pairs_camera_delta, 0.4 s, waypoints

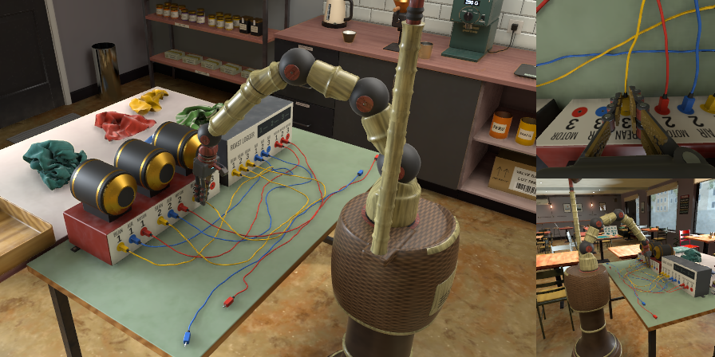R -244 71 1953, -16 79 59, -55 42 -72, 13. Base. Camera 1135, 1 -86 -51

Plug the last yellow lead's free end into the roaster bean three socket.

position x=-16 y=-10 z=+6 rotation rx=+1.3 ry=-1.1 rz=+1.9 grip=-13 | base forward=+0 left=+0 turn_left=+0.0
